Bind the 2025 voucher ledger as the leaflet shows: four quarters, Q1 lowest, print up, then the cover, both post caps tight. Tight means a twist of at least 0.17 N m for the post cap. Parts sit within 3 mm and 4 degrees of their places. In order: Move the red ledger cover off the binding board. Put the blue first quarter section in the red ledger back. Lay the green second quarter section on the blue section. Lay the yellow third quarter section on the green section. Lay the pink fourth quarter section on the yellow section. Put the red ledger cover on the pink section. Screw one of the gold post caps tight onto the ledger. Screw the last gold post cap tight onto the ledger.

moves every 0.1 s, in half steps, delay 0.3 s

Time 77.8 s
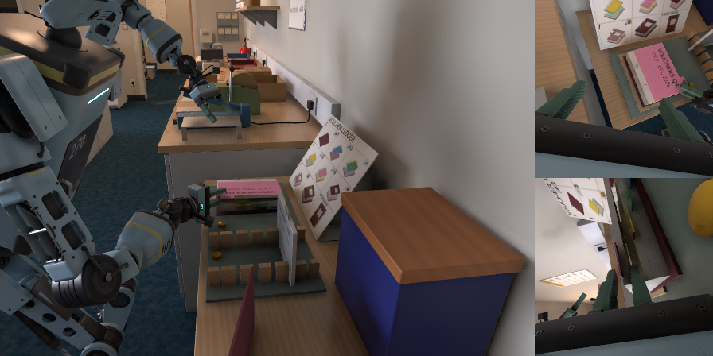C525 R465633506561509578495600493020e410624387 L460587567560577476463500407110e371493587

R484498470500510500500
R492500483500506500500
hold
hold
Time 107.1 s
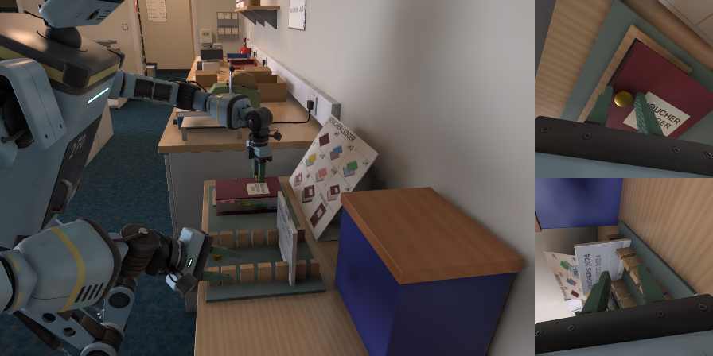C525 R484623402575549544469585458040e403566319 L493635540499600502562502422034e426570575

L500500500502394500500
L500500500500412500500e502502498
L500500500500438500500
L500500502500466500500
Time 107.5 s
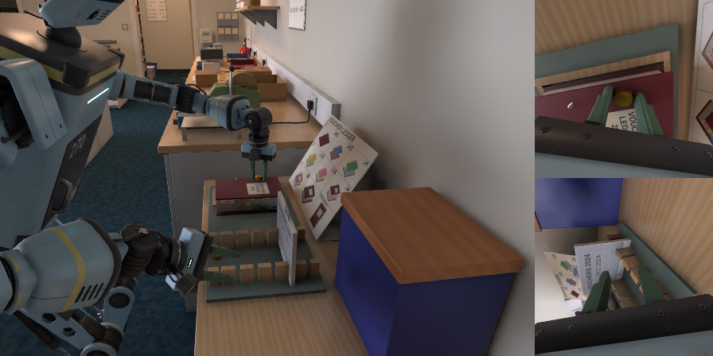C525 R484623402575549544469585458040e403566319 L493635540499600502600501490034e425572574

hold
L500500500
hold
L500500500500504500466
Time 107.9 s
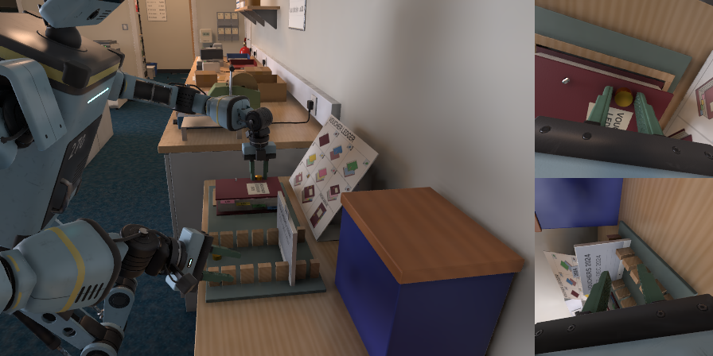C525 R485623402575549544469585458040e403566319 L493635540499600501598501520034e425572574

L500500500500524500500
L500500500500548500500
L500500500500576500500
L500500500500598500500
L500500500500606500500
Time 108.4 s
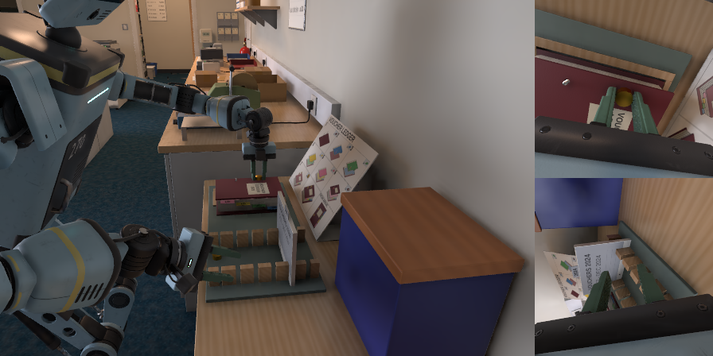C525 R484623402575549544469585458040e403566319 L493635540499600501600501508024e425572574

L500500500500608502500
L502500500498610502500
L502500500498610502500
L502500500500608502500
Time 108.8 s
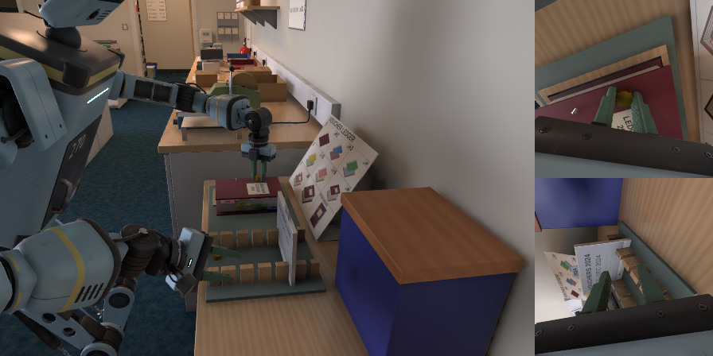C525 R484623402575549544469585458040e403566319 L493635540499600502580502441024e425570575

L502500498500608500500
L502500498500610500500
L502500498500610502500
L502500498498610502500e506486499
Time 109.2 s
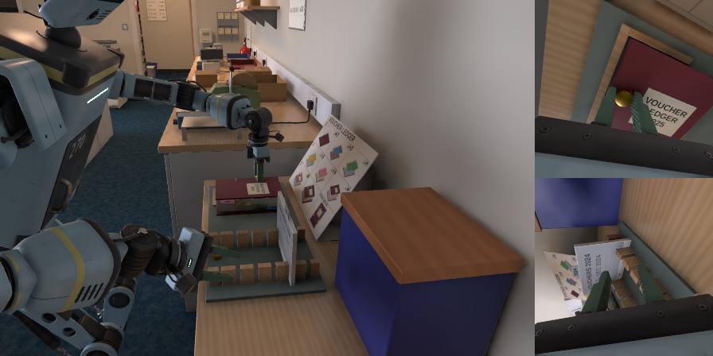C525 R484623402575549544469585458040e403566319 L493636540499600502512502401024e426568575

L502500498498610502500
L501500496498610500500
L501500496498610500500
L501500496498610502500
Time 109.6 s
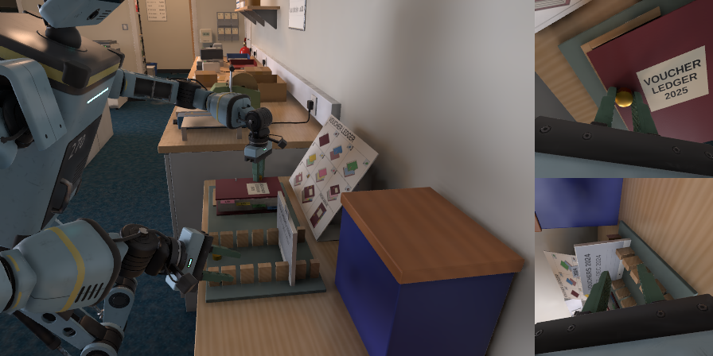C525 R484623402575549544469585458040e403566319 L493636540499600502436501424024e427566576

L501500496498608502500
L500500496498610502500
L500500496498610502500
L500500496499610504500
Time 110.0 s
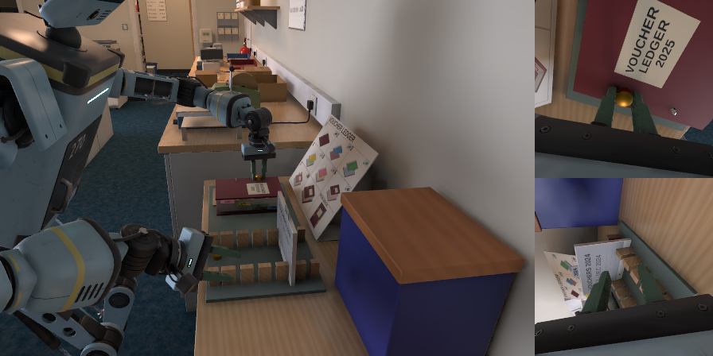C525 R484623402575549544469585458040e403566319 L493636540500600502400500495024e427565576

L500502496499610504500
L500502496499610504500
L500502496500608502500e506488497
L498502496500608502500
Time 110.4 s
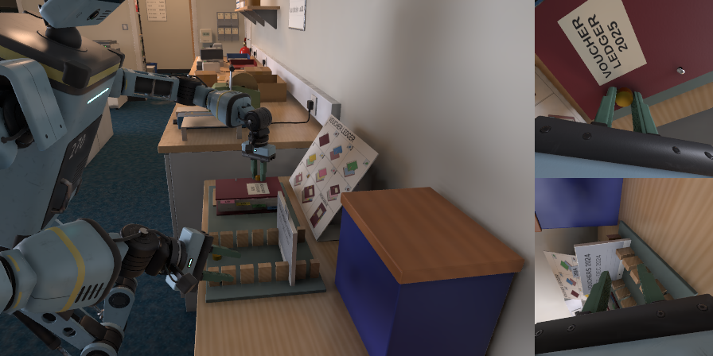C525 R484623402575549544469585458040e403566319 L493636540500600502428499569024e427564576

L498502496500606502500
L498502496500588502500
L498502498500560502510
L498502498500512502500
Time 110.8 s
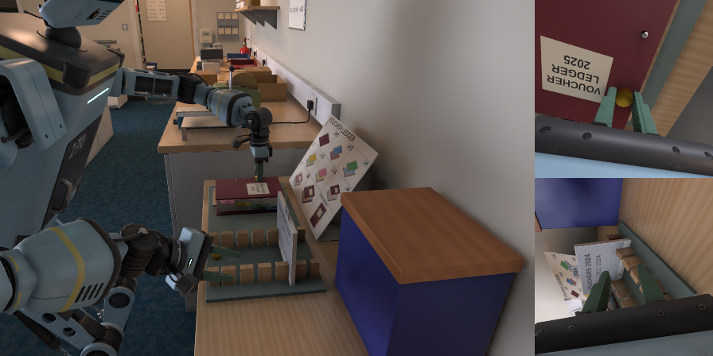C525 R485623402575549544469585458040e403566319 L493636540500600501500499600024e428562576

L500500498500464502500
L500500500502426500500
L500500500502402500500
L500500500500394500500
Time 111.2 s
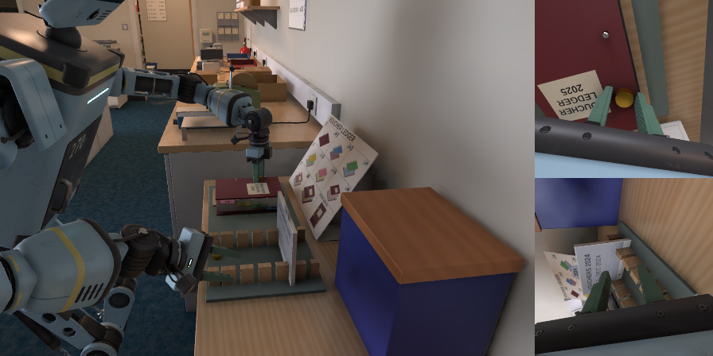C525 R484623402575549544469585458040e403566319 L493636540499600501528499596034e428562576

L500500500500392500500
L500500500502390500500
L500500500502390498500
L500502500500392498500e498500502
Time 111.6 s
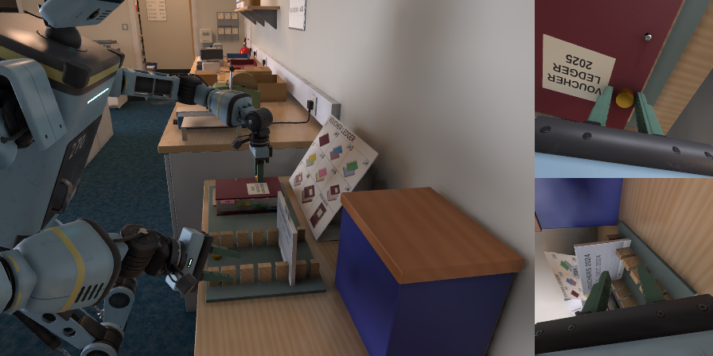C525 R484623402575549544469585458040e403566319 L493636540499600501458498591034e428563575

L500500500500392498500
L500500502502390500500
L500500500500390500500
L500500500500390498500
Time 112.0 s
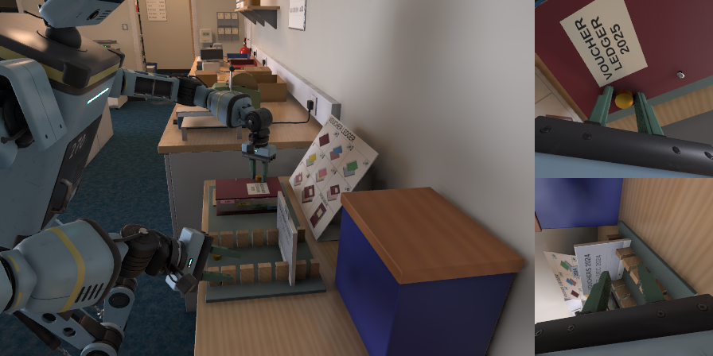C525 R484623402575549544469585458040e403566319 L493636540499600501405499531034e427564576

L500500500502390500500
L500500500502390500500
L500500500500392498500
L500500500500392498500
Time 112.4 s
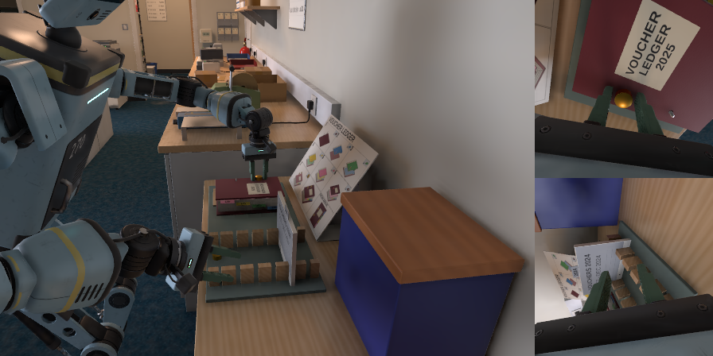C525 R485623402575549544469585458040e403566319 L493636540499600501412500452034e427566575

L500500500502392500500
L500502500502390500500
L500500500500390500500e500502500
L500500500500390498500
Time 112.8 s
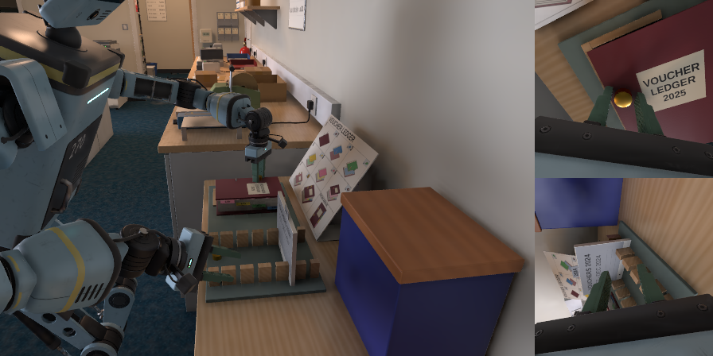C525 R484623402575549544469585458040e403566319 L493636540499600501475501403034e426568575

L502500502502390498500
L500500500502392500500
L500500500500392500500
L500500500500390500500
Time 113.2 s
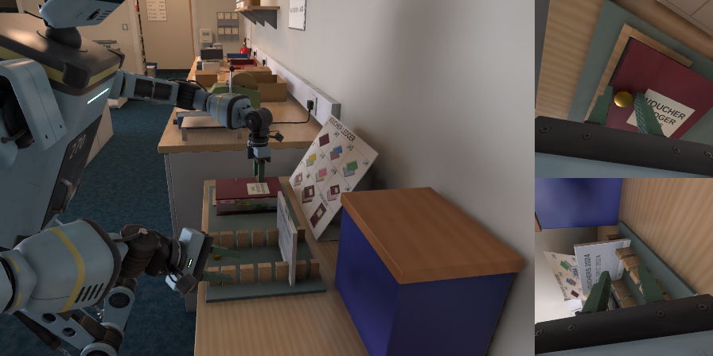C525 R484623402575549544469585458040e403566319 L493636540499600501554501416034e426569575

L500500500502394500500
L500500500502414500500
L500500500500438500500
L500500500500466500500
